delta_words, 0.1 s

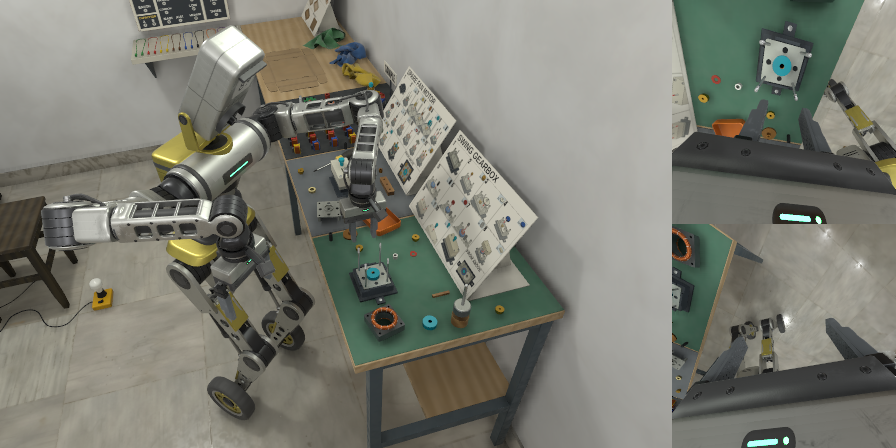R -217 763 643, 0 100 0, -50 0 -86, 110. L 29 894 943, 0 100 0, -96 0 -26, 44. Base. Camera 1055, -3 67 74, 100 5 0

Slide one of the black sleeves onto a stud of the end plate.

R right 0 L left 29 down 18 away 44 tipaway 0 B500500500
